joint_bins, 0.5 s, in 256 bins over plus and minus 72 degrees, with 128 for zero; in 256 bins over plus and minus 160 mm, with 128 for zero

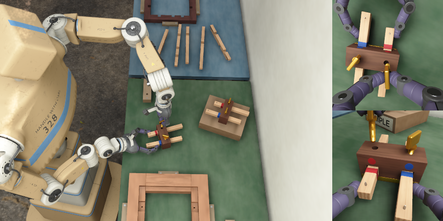R joints 14 -4 -63 78 20 -29 102, 420 112 26, 71 54 -46, 60 -80 0, 63, tips 0 -42 146, 0 38 147. L joints 98 10 -112 72 -72 14 102, 453 166 113, -1 0 -100, -64 77 1, 1, tips 0 8 146, 0 -9 147. Torso joints 591. Base. Camera 582 -612 1495, -8 51 -85, 98 20 3

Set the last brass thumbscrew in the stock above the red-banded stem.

128 128 128 128 128 128 128 98 128 128 128 128 128 128 128 127 128 127 128 127 130 0 128 128 128 128 128 128 128 128 128 128
